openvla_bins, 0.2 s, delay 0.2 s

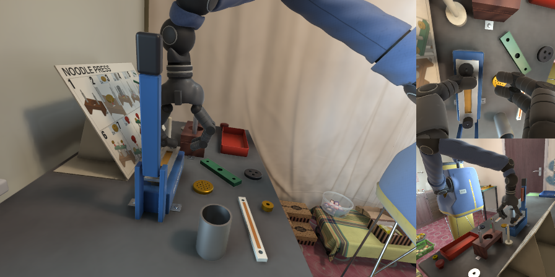R -64 23 551, 1 93 36, 100 0 -4, 34, tips 0 -28 158, 15 29 160, -15 29 160. Base. Camera 316, 12 -93 -36

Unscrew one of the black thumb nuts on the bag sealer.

115 129 123 128 134 136 59 128 129 128 128 128 128 128 128 128 128 128 128
